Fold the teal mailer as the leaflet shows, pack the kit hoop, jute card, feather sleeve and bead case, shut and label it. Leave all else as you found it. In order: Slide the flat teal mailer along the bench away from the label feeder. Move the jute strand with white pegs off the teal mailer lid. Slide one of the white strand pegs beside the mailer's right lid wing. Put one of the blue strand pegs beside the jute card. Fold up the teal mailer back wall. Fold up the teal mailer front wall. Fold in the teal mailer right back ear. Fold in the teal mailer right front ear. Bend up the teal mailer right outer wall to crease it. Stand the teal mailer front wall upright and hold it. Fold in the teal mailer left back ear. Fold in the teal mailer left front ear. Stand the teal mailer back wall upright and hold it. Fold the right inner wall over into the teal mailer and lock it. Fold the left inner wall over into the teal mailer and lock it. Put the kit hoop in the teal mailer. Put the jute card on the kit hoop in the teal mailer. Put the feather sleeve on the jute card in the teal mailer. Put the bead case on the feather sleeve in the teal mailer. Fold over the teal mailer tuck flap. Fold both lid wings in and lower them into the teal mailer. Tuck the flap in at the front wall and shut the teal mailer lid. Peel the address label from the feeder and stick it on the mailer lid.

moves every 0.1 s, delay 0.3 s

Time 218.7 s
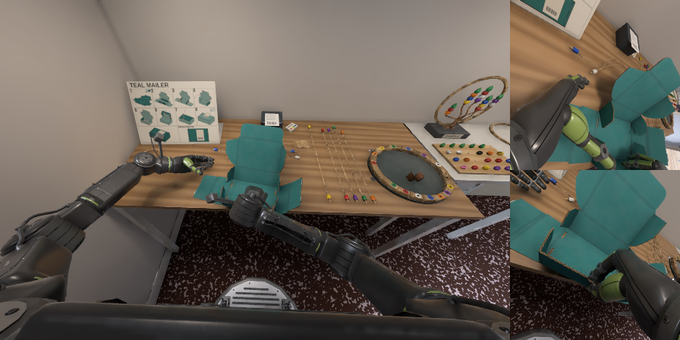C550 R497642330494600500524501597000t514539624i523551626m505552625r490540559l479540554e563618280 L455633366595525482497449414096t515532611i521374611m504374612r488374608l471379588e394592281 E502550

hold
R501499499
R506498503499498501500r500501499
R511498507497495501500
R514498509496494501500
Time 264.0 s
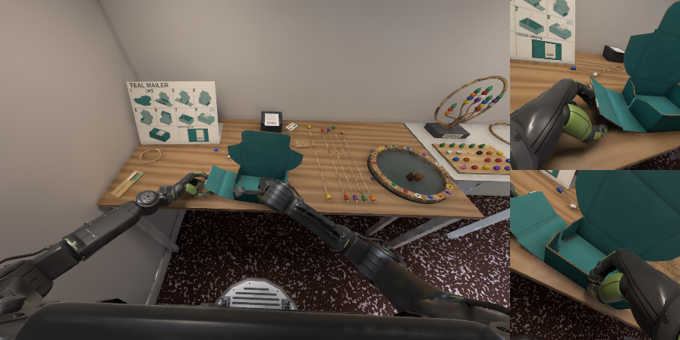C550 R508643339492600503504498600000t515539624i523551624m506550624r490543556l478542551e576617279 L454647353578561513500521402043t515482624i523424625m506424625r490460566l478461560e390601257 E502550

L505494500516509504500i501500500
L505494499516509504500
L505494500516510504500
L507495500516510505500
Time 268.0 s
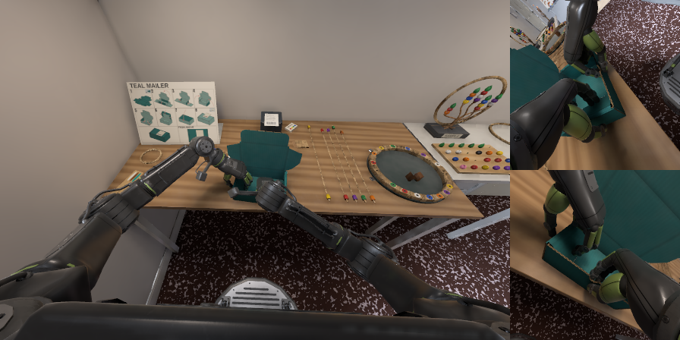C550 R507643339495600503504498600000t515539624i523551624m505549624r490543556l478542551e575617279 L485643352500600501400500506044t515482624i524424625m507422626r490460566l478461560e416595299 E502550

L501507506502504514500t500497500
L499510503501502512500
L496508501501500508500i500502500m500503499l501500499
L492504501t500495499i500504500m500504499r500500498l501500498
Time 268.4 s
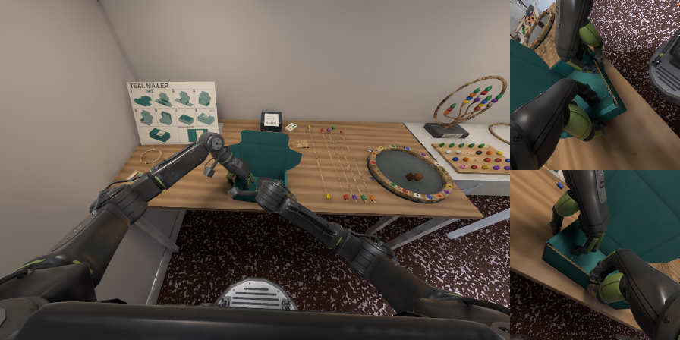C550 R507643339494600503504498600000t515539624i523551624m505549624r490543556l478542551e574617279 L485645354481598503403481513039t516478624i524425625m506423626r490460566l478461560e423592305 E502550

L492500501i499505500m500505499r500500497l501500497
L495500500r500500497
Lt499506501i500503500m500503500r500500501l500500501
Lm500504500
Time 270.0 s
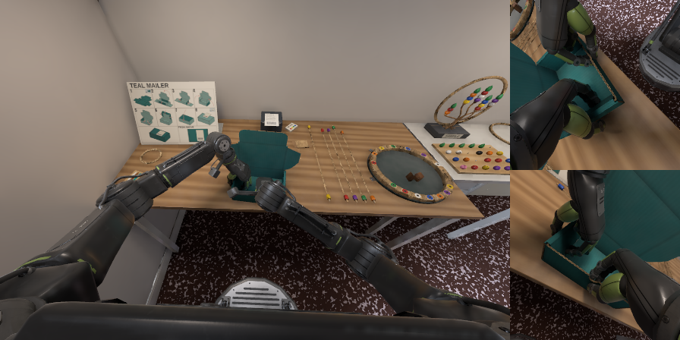C550 R507643339494600503503497600000t515539624i523551624m505550625r490543556l478542551e574617279 L483648355472596504405471513032t515473624i524427625m507426625r490460566l479461559e424591305 E502550

Lt500496500
Lt500496500
Lt500500499i499500500
Lt501487495i499508498m500507498r500500499l500500499
Lt503473489i498515497m500514496r500500497l500500497
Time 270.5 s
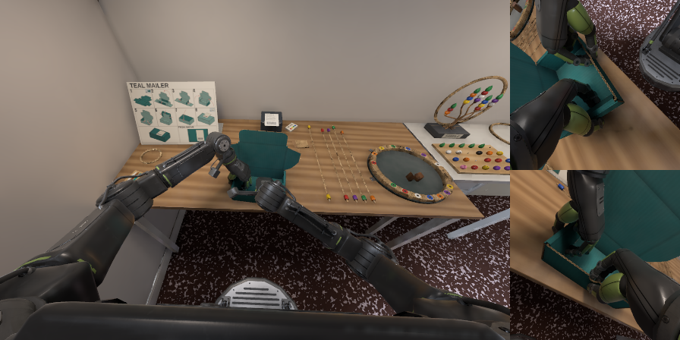C550 R507643339494600503503497600000t515539624i523551624m505550625r490543556l478542551e575617279 L482648355472596504405471513027t515468625i524426625m506426625r490460566l479461559e424591305 E502550

Lt505464482i498520495m500519493l501500497
Lm500519493r500500497
Lr500500497l501499498
Lt504465482i499511497m499510497r500500497l500500498
Li499508498m499507498r500499498l500500498
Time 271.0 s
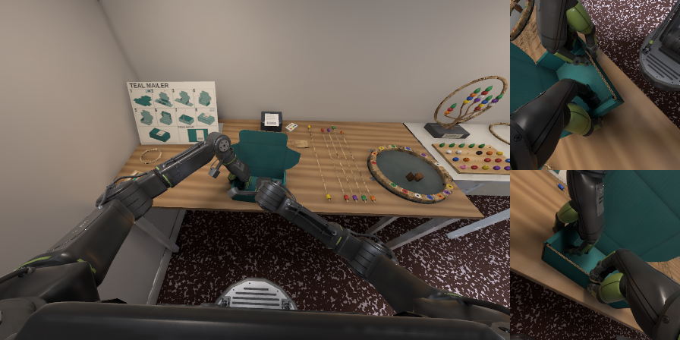C550 R507643339494600503503497600000t515539624i523551624m505550625r490543556l478542551e575617279 L482648355472596504405472513018t515465623i523433624m506432624r490459563l479461557e424591305 E502550

Li499506498m500505499r500499498l500500498
Lr500499498l500499498
Lr499499498l500499498
Li499507498l500499498
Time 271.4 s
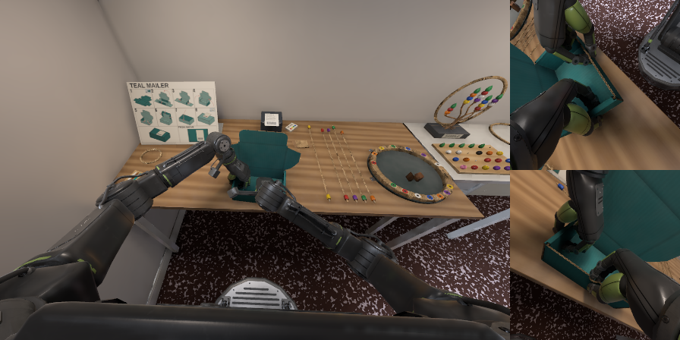C550 R507643339494600503503497600000t515539624i523551624m505550625r490543556l478542551e575617279 L482648355471595504406470514010t515463623i523438623m505438622r490457561l479461555e424591305 E502550

Lt504469483
Lr500501499
Ll500499499
hold
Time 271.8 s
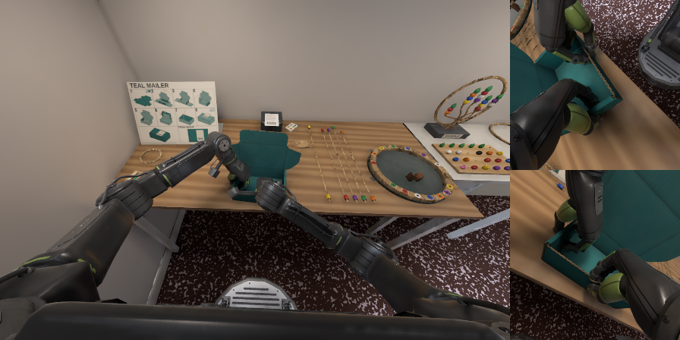C550 R507643339495600503504497600000t515539624i523551624m505550625r490543556l478542551e575617279 L482648355471595505406470514008t515461622i522438623m506438622r489454559l479459552e424591305 E502550

hold
Lt503470483
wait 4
Lt501484493i500503499m500502499
Lt500501500i500501500m500501500r500500501
Lt500502500i500498500m500498500r500500501
Lt500502500i500497500m500497500r500500501
hold
Li500501500m500501500
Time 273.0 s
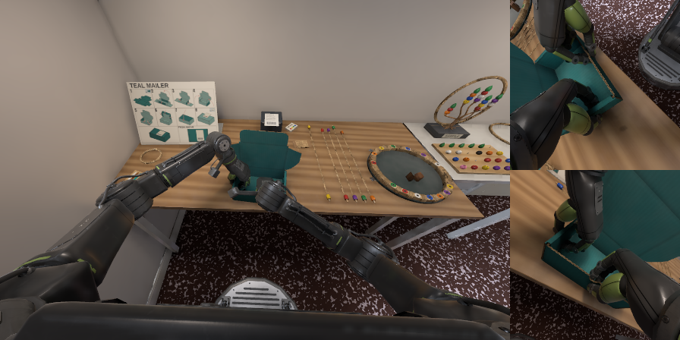C550 R507643339495600503504497600000t515539624i523551624m505550625r490543556l478542551e575617279 L482648355471596505405471514010t515463623i523438624m506438622r489454559l478458551e424591305 E502550

Li500504500m500503500r500500499
hold
Lt501498499
hold
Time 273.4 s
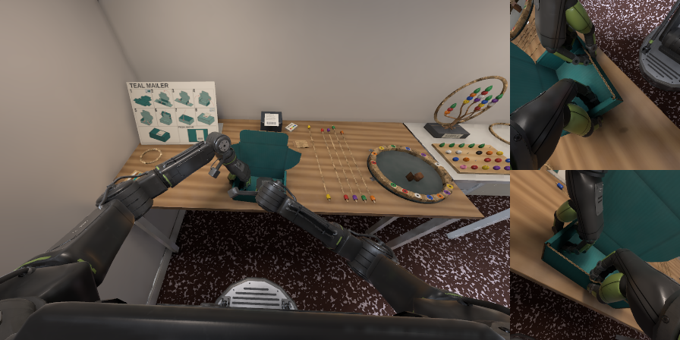C550 R507643339494600503504497600000t515539624i523551624m505550625r490543556l478542551e575617279 L482648355472596504405471513015t515465623i523435624m506436622r489454559l478458551e424591305 E502550

hold
Lt501497499
hold
L499499500
hold
Lt500497499
hold
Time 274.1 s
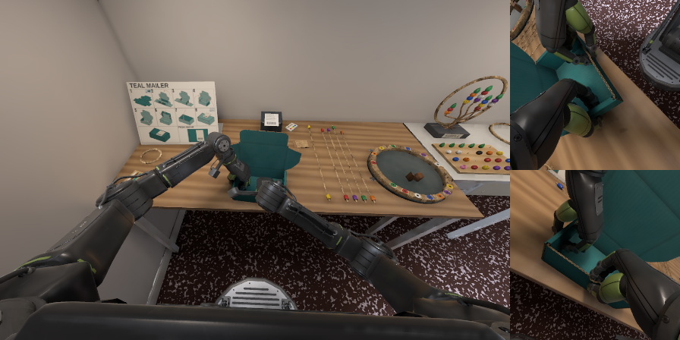C550 R507643339494600503504497600000t515539624i523551624m505550625r490543556l478542551e575617279 L482648355472596504405471513011t515465622i523439624m506439622r489454558l478458551e424591305 E502550

Li499502500
Lt500505502i501495502m500500503r501506508l501503509
Lt500506502
Lm500501502
Lm500504500r500501503
Lm500505500
Lm500505500
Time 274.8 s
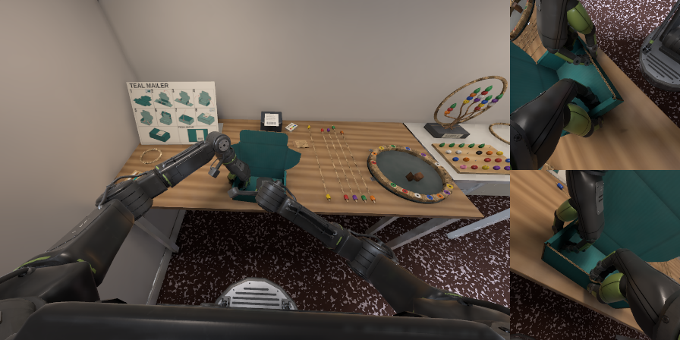C550 R507643339494600503504497600000t515539624i523551624m505550625r490543556l478542551e575617279 L483647355472596504405472513016t515468624i523435625m506438625r490459563l479461558e424591305 E502550

Lt500499500i500502500m500500499
Lt501485496i499509498m499506497r500500499l500499498
Lt503471489i498515495m499512493r500500497l500500497
Lt504465483i498518493m499517491l501500497
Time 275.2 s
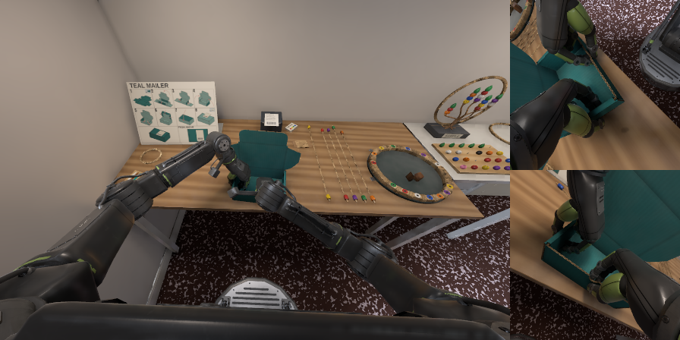C550 R507643339494600503504497600000t515539624i523551624m505550625r490543556l478542551e575617279 L482648355472596505405471513017t515470624i524434626m506442626r490460566l479461560e424591305 E502550

Li498512495m499517491r500500497l501500497
L500499499t504467483m498516492r500500497
Ll500500497
Lr500500497l500500498
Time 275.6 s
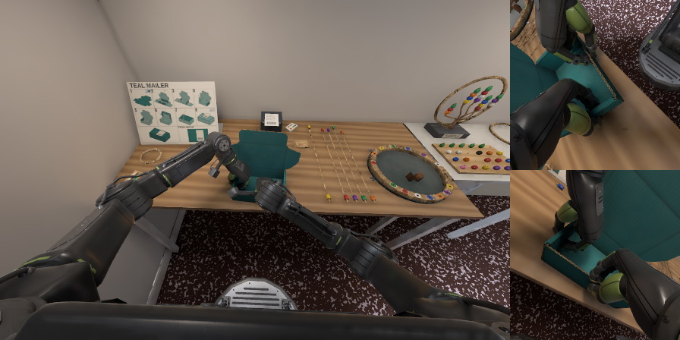C550 R507643339494600503503497600000t515539624i523551624m505550625r490543556l478542551e575617279 L482648355471596504405471514005t515464623i523444623m507444624r490459564l479461557e424591305 E502550

Lm495517491r500500497l500500498
hold
Lr500499497l500499498
hold
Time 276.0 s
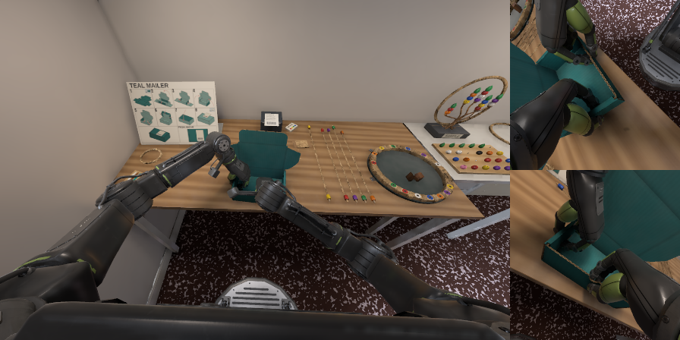C550 R507643339494600503503497600000t515539624i523551624m505550625r490543556l478542551e575617279 L482648355472596504405471514005t516464623i522445623m510444624r490458562l479461554e424591304 E502550

hold
Lt505467483m498518490r500500498l500499499
hold
hold
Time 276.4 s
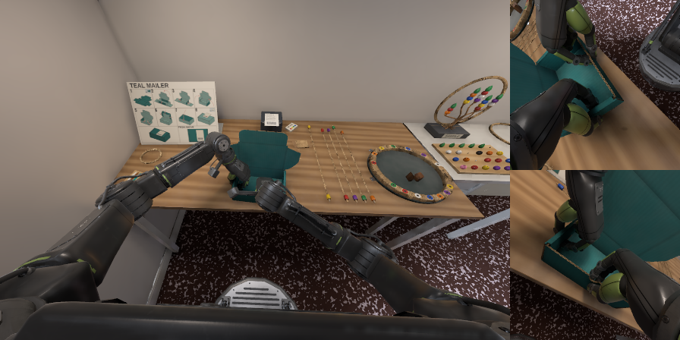C550 R507643339494600503503497600000t515539624i523551624m505550625r490543556l478542551e575617279 L482648355472596504405472514005t515464623i522444623m507444624r490457558l479460552e424591305 E502550

L500497500499500494500t505473488i500506498m501513493r500500498l500499499
L499494500498500487500t504478491i501504499m502511495
L498491500498500483500t503481492i501502499m501509495
L498491500498500484500t502484494i500502499
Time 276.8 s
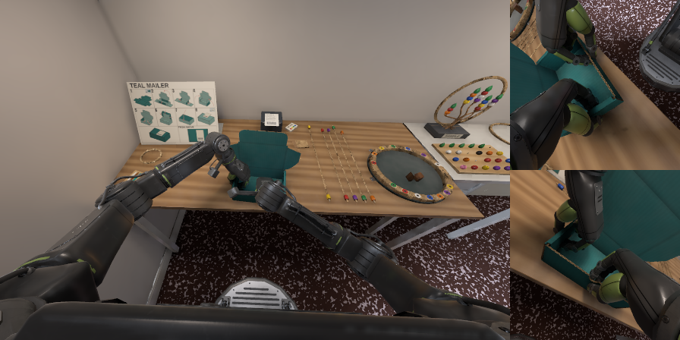C550 R507643339494600503503497600000t515539624i523551624m505550625r490543556l478542551e575617279 L482648355472596504405472514004t514464623i522444623m504444624r490457557l478459551e424591305 E502550

L498495500499500489500t501485495i500501500m499508496
L498500501t501486495i500500501m500507497
L497503501t501487495m500506497
L497505501t500491497m500505498
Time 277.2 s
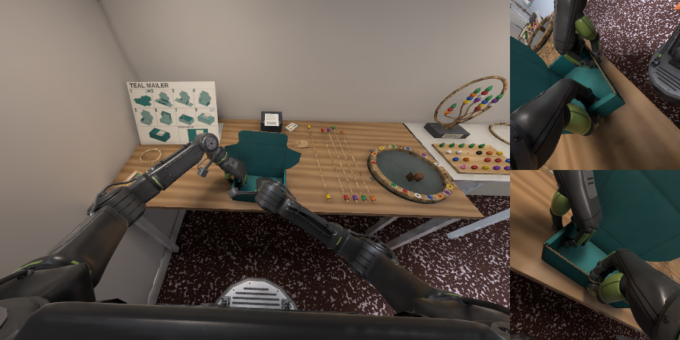C550 R507643339494600503503498600000t515539624i523551624m505550625r490543556l478542551e575617279 L482646355495600501401495515005t516464623i523443623m505445624r490456556l478458550e419594300 E502550

L496505500t500497499i500501499m500502499
L496505499t500502500i500500499m500500499
L495506500t500504500i500497499m500498499
L494508500499499501500t500506500i500495500m499496500
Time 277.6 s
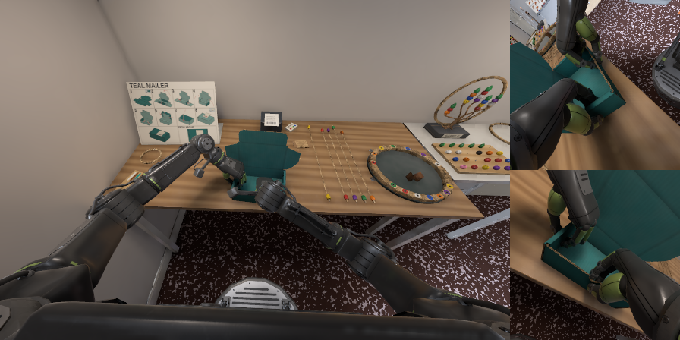C550 R507643339494600503503497600000t515539624i523551624m505550625r490543556l478542551e574617279 L481647355498600501401497515006t516463623i523442625m505443625r490456555l478458550e419595300 E502550

L493509500t499509501i500490501m500491500r500502505l501502502
L492510500t499507501i500493502m500491501r500504508l501502505
Li500497501m501494501r500505509l500501504
R502509497 Lr500501509l500501506
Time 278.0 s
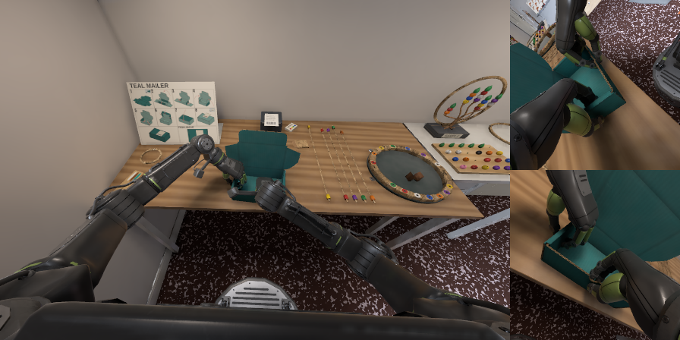C550 R507643340494600503503497600000t515539623i523551624m505550625r490543556l478542551e574617280 L481647356498600502401498515014t516468623i524438624m505440624r490456555l478458550e418595300 E502550

Ri497486493m499484490 Lr500501509
Lr500501509l501501504
Lr500500509
Li500499500r500500510
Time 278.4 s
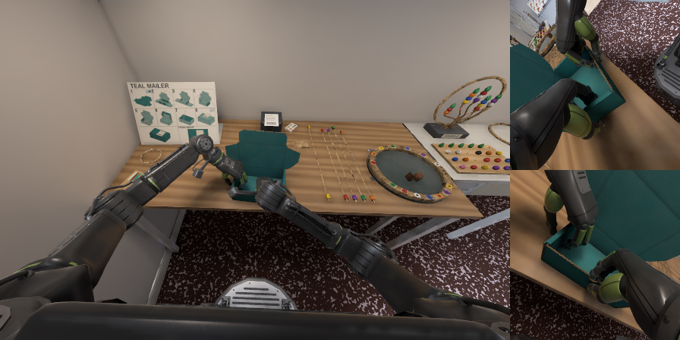C550 R507643340494600503504497600000t516539623i523552624m505550625r490543556l478542551e574617280 L481647356498600503401498515026t515474624i524433625m506432625r490460560l478460555e418595300 E502550

L496511499t500502500i500497500m500498500r499499510l500500501e501499502
L499501498496498503500r499499510
L503488497496497504500r499497509
L505474497
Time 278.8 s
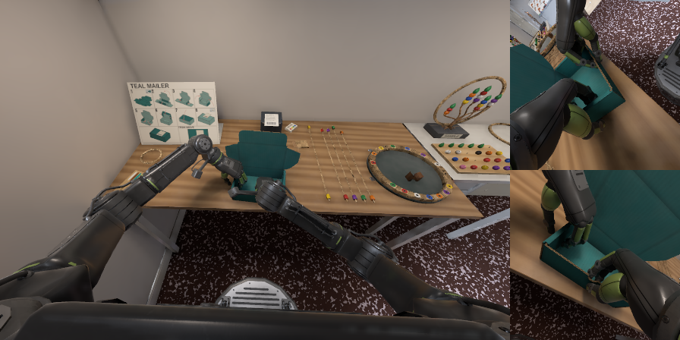C550 R507643340494600503504497600000t517539624i528551624m506550625r490543556l478542551e575617280 L480647356499600504401498515026t515474624i524433625m506432626r490461564l479461559e417595300 E502550

Ri493489495m498486492 L503463498r500498499
R500506496 L500460498r500500496
R501504496 L499462498
R501503497t503531484i495487493m498485490 L500476498r500500497
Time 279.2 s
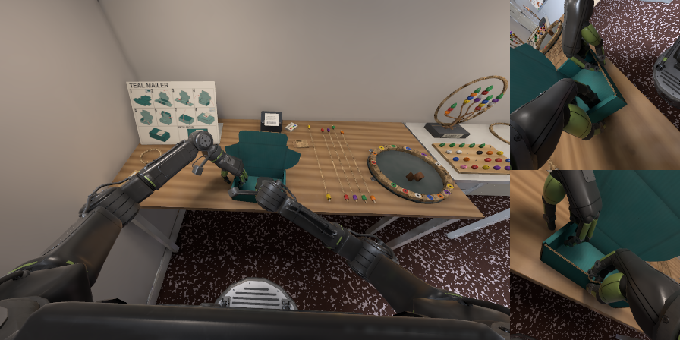C550 R507643339494600503504498600000t517538624i527550624m506549624r490543556l478542551e575616279 L481639355496600501401496512030t515476624i524430625m506430626r489459574l479461560e416591301 E502550

R502501498
R503501503500498500500 Lr500500498
R506501509500495500500i500485493m499484490 Lr500500498
R507501513500494500500
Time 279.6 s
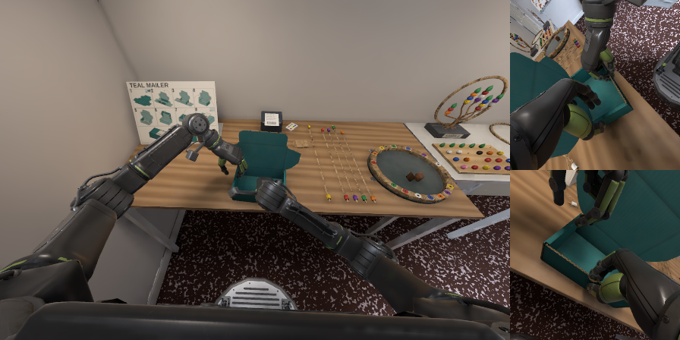C550 R507643339495600502504498600000t516539623i523552624m507550625r490543556l478542551e575616279 L481626355496600501401495512030t515476624i524430625m506430626r489459570l478461560e415587303 E502550

R508501514500495500500t502523490i502487495m500488494 Lr500501498
R506501509t500508497i501495498m500496498
Rt500499500i499501500m500502500
R501501499t499497500i497503500m501504500
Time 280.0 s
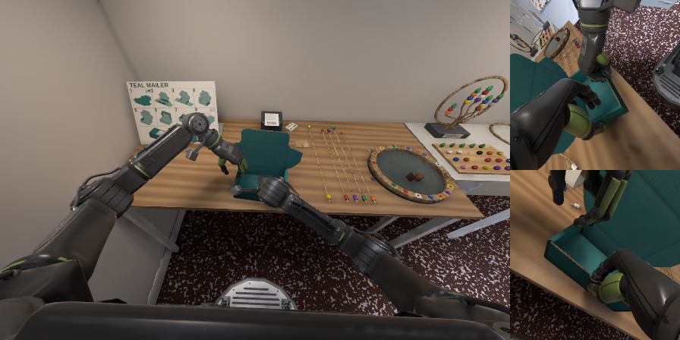C550 R508643342495600502497498600000t516539623i518552624m506550624r490543556l478542551e577615280 L481626354495600501401495512030t515476624i524430625m506430626r489459568l478461560e415587303 E502550

Rt499496500i498505500m500506500
Rt499488500i500515500m500517500r500498503l500498503
Ri503512501m501514501r500498507l500499503
Rt499493501i503508501r500499505l501498506
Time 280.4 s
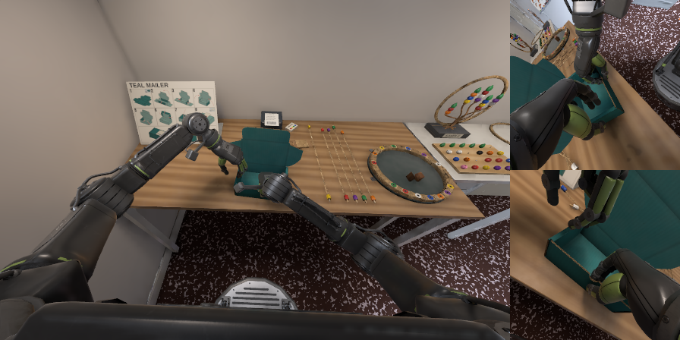C550 R509643344495600502495498600002t516536624i519554624m505552624r490543556l478542551e578614281 L481626354495600500401495512030t515476624i524430625m506430626r490460566l478461560e415587302 E502550

Ri503502501m501503501r500500503l501499503
Ri502500500r500500502l500500502
R500497499i502500500l500500502
R500485499r500500502
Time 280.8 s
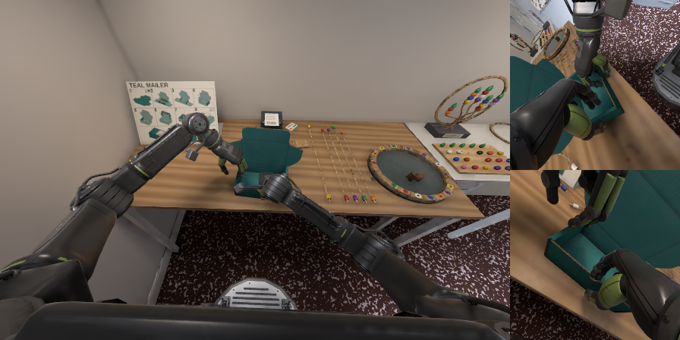C550 R509643344495600502495498600025t515526624i521567625m505566625r490541561l478541554e578614281 L481626354495600500401495512030t515476624i524430625m506430626r490460566l478461560e414587302 E502550

R500472499r500500502e500491512
R501467499r500500502l500500501
R501466499l500500501
R500466499r500499501
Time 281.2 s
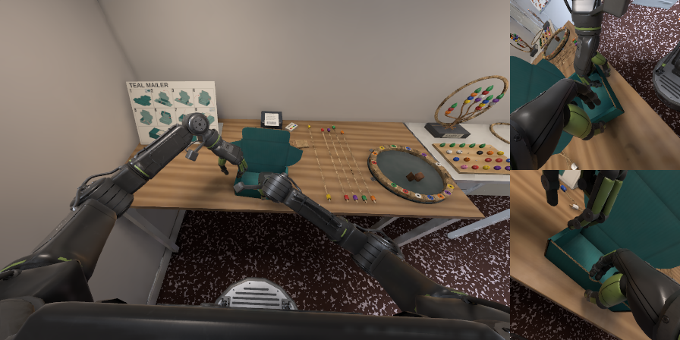C550 R509639344495600502495498600026t515526625i523567625m506567625r490541564l478540558e578613283 L481626354495600500401495512030t515476624i524430625m506430626r490460566l478461560e414587302 E502550

R500468499
R501480499l501499501
R501493499
hold
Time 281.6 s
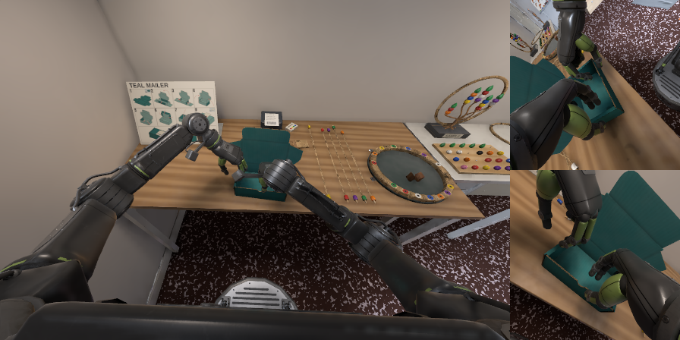C550 R509625344495600502495498600026t515526625i523567625m506567625r490540566l478540559e576609288 L481627354495600500401495512030t515476624i524430625m506430626r490460566l478461560e414587302 E502550

hold
R521498495501495500500t500489500i500512500m500511500 L484499500501492500500t500506500i500494500m500494500
R541496491503491500500t500477500i500524500m500523500 L468499501501485500500
R551496488504490500500t500474500i500526500m500526500 L461499500501482499500
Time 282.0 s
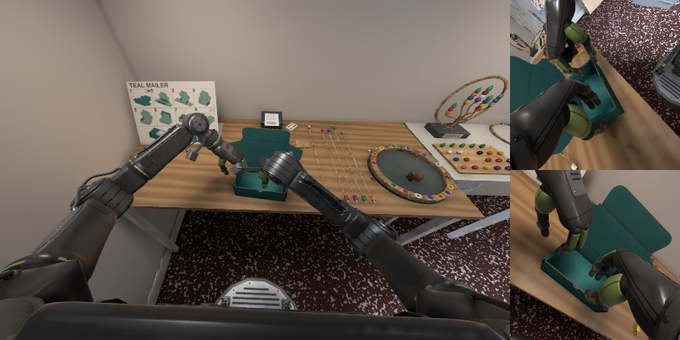C550 R510622344495600502495498600026t515526625i523567625m506567625r490540566l479539560e576608289 L481627354495600500401495512030t515476624i524430625m506430626r490460566l478461560e414587302 E502550

R551496488504490500500e556489471 L462499500501482499500
R551496489503490500500e556483469 L461500501500481499500
R550497490503490500500e553479465 L461500501500481499500e473494478
R550497490504490500500i500501500 L461500501501482499500
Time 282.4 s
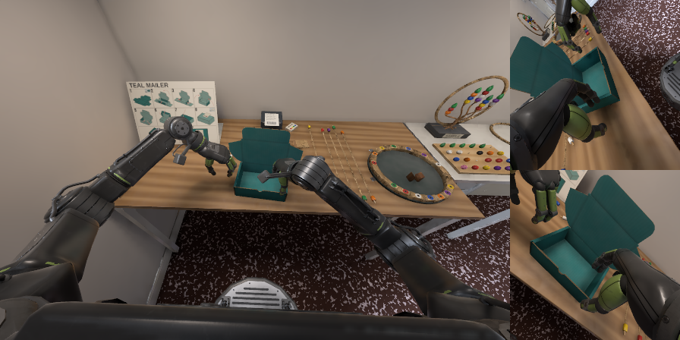C550 R529621341494600506482493598077t515501625i524593626m506593626r490540566l479539560e597606279 L466626355496600501401496487042t515481624i524425625m506425626r490460566l478461560e402587294 E502550

R550497489504490499500 L461500501501482500500
R550497489503490499500 L462500501500482500500
R550497489503490500500 L462500501500482499500
R550496489503490500500 L461500501501481499500
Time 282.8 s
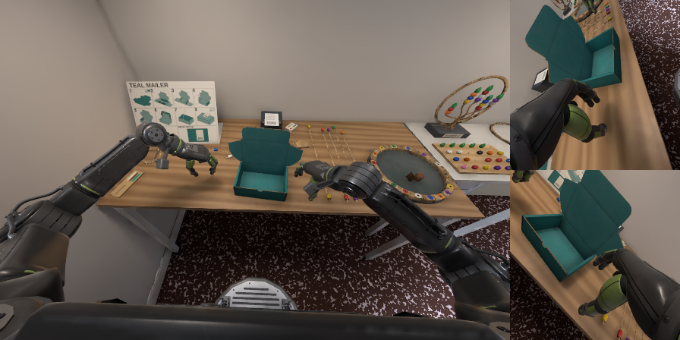C550 R550619337494599511467488594082t515498625i524595626m506595626r490540566l479539560e619595262 L449627356497600501408497461042t515482624i524424625m506424626r490460566l478461560e391585284 E502550

R546496490503491500500 L461500501501481499500
R528497494502495500500 L461500501501482499500
R510498498 L461500501500482500500
L460500502500482500500
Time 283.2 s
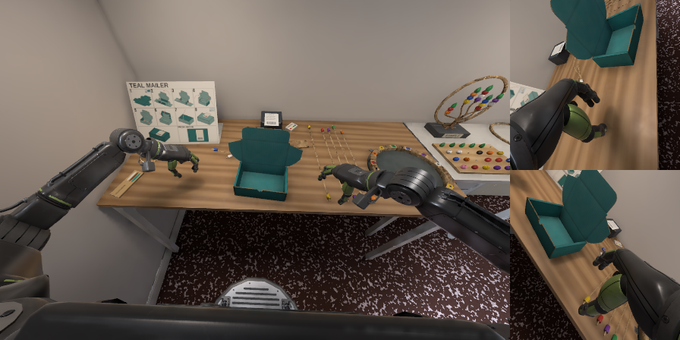C550 R571618333492599514454484587082t515498625i524595626m506595626r490540566l479539560e634572246 L432627357498600500423499437042t515482624i524424625m506424626r490460566l478461560e383582274 E502550

R499499500500500500500 L461500502501482499500
L461500501501481499500
L461499500501481500500
L461499501501482500500
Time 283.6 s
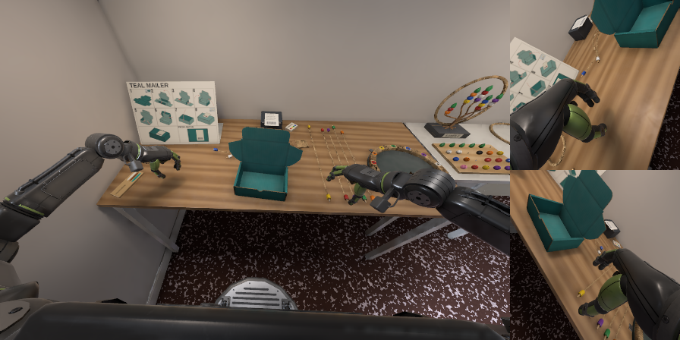C550 R574618333492599515453483587082t515498625i524595626m506595626r490540566l479539560e635569244 L415628357499600500442500418042t515482624i524424625m506424626r490460566l478461560e378577267 E502550

L462500501501482499500
L461501501500482499500
L461499501501481500500
L461499501501481500500
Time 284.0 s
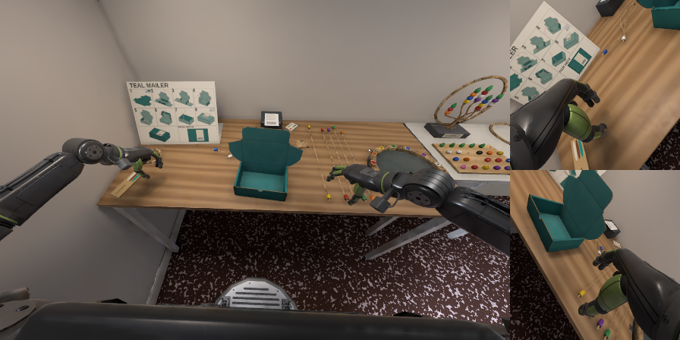C550 R574618333492599515453483587082t515498625i524595626m506595626r490540566l479539560e635569245 L398628358499600501467501406042t515482624i524424625m506424626r490460566l478461560e375573262 E502550

L462499501501482500500
L462500501500482500500
L464500501500483499500
L478499500501489500500
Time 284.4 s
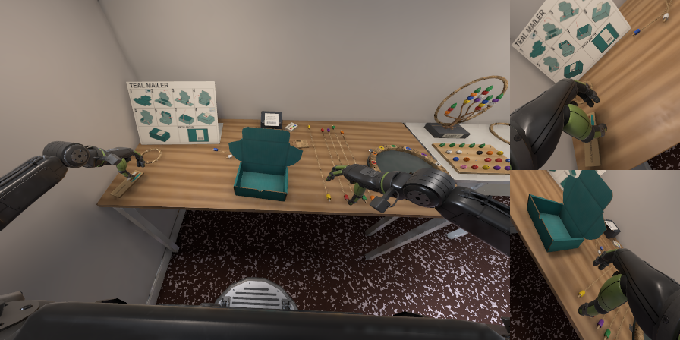C550 R574618333492599515453483587082t515498625i524595626m506595626r490540566l479539560e635569245 L381628359499600502494502400042t515482624i524424625m506424626r490460566l478461560e374571259 E502550

L492498499
hold
L501499499500500500500
hold
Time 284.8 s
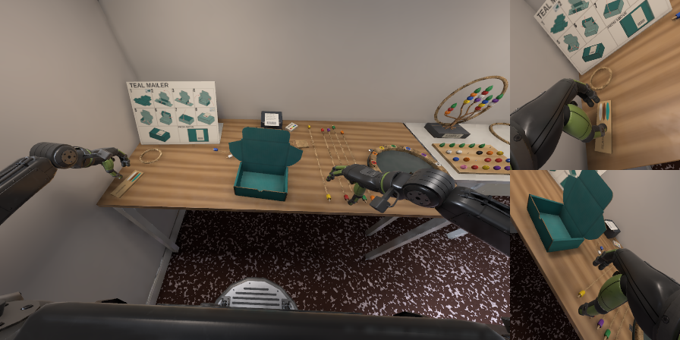C550 R574618333492599515453483587082t515498625i524595626m506595626r490540566l479539560e635569245 L371628359499600502511502401042t515482624i524424625m506424626r490460566l478461560e374570258 E502550

hold
L501498499t500504501i499495501m500504498
Lt500513502i497486502m499518487
Lt500523500i495478500m499530468
Lt500525498i494479498m500525458
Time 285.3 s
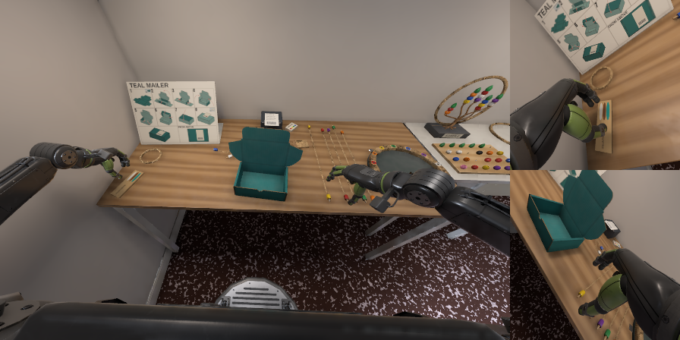C550 R574618333492599515453483587082t515498625i524595626m506595626r490540566l479539560e635569245 L371629359500600502511502401042t515482624i524424625m506425626r490460566l478461560e374570259 E502550

Lt500518497i494484497m501513464
Lm501503484
Lm501502493
Lm500500497
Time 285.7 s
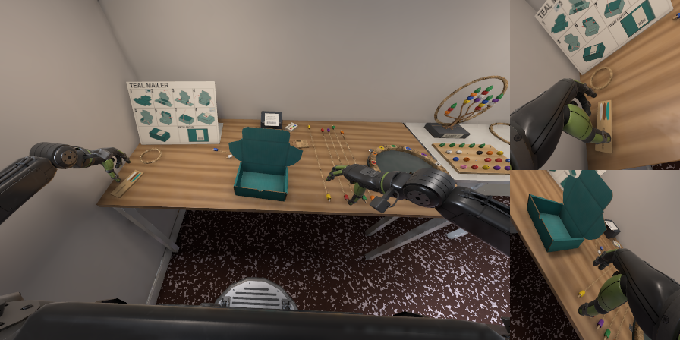C550 R574618333492599515453483587082t515498625i524595626m506595626r490540566l479539560e635569245 L371628359499600502511502401064t515506625i518401625m505455588r490460566l478461560e374570259 E502550

B501500500
B508500500
B520500500
B534500500
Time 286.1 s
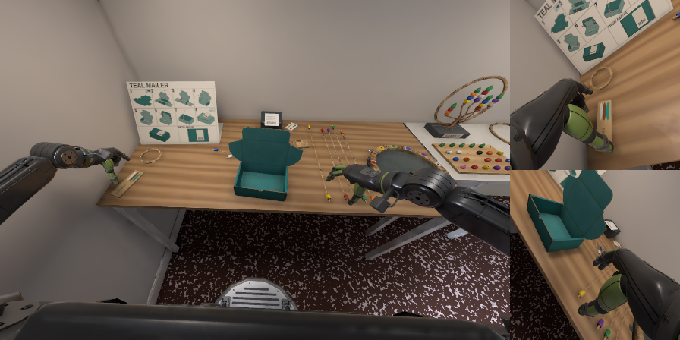C550 R574618333492599515453483587082t515498625i524595626m506595626r490540566l479539560e635569245 L371628359499600502511502401071t515512623i515395624m506457575r490460566l478461560e374570259 E502550

B544499500
B549499500
B547499500
B541500500
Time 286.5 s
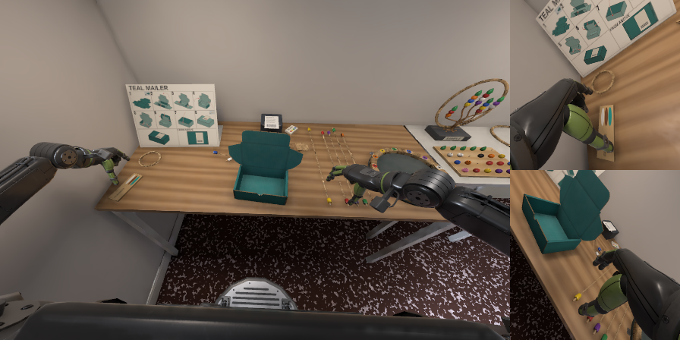C550 R574617334492598515453483586082t515498625i524595626m506595626r490540566l479539560e635570250 L371628360499600503511503401071t515512623i515395624m506456575r490460566l478461560e374571264 E502550

B529500500
B515500500
hold
R501498495
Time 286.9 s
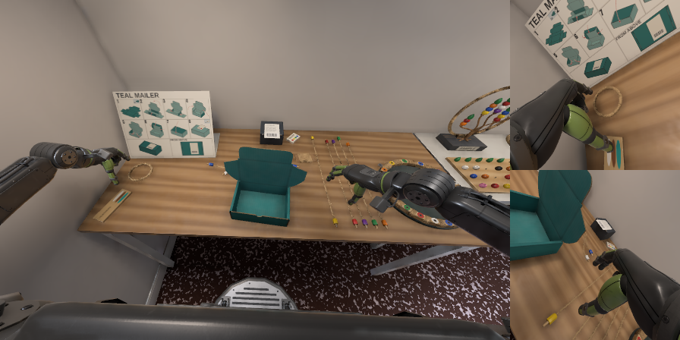C550 R574618332492599514453484587082t515498625i524595626m506595626r490540566l479539560e635569243 L371629358499600502511502401071t515512623i515395624m506456575r490460566l478461560e373570256 E502550

hold
hold
hold
hold
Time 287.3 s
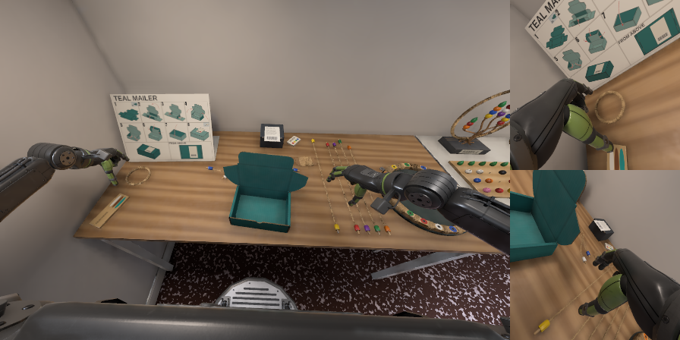C550 R574617333492599515453483586082t515498625i524595626m506595626r490540566l479539560e635568245 L371628358499600503511503401071t515512623i515395624m506456575r490460566l478461560e373570258 E502550

hold
hold
Lt500498500i500501500
L500502499t500485501i500511501
